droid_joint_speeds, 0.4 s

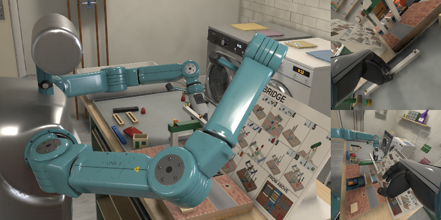R joints 117 53 -56 77 118 -101 2, 507 -276 292, -27 27 -93, 71 71 0, 30, tips 15 24 124, 21 69 125, 4 69 125. L joints 98 24 -73 50 109 -81 -65, 645 145 24, 0 0 -100, -1 100 0, 8, tips 15 -34 124, 21 -56 126, 4 -58 125. Torso joints 178. Base. Camera 41 -1038 673, 35 85 -39, 93 -37 1

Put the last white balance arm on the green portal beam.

[0.00, 0.00, 0.00, 0.00, 0.00, 0.00, 0.00, 0.69, 0.000, 0.000, 0.000, 0.000, 0.000, 0.000, 0.000, 0.000, 0.000, 0.07, -0.01, 0.03, -0.01, 0.00, -0.07, 0.05, 1.00, 0.000, 0.000, 0.000, 0.000, 0.003, -0.001, 0.000, 0.002, 0.000, 0.000, 0.000, 0.000, 0.000]
